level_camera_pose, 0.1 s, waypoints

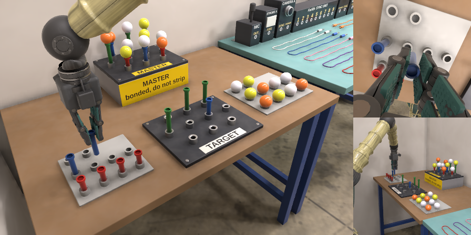R -225 397 533, -1 100 0, 83 1 56, 17. Camera 514, -2 56 83, 100 4 0
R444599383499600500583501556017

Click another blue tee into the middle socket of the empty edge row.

R466597393500600500582500557000
